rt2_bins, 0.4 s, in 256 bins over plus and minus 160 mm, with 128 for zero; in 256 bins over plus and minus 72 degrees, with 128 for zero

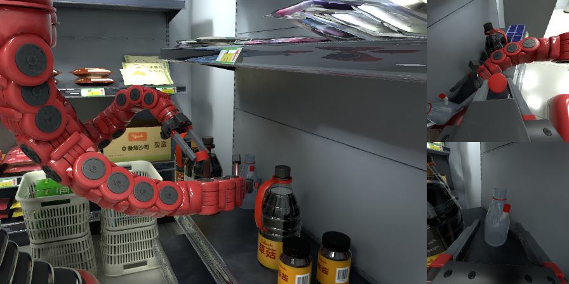R 730 78 124, 57 79 -20, 81 -59 0, 80. L 547 21 246, 37 -71 -61, -91 -40 -9, 40. Camera 209 -949 532, 36 90 -24, 93 -36 1

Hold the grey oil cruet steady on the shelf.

0 156 167 128 128 128 128 0 128 128 128 128 128 128 253
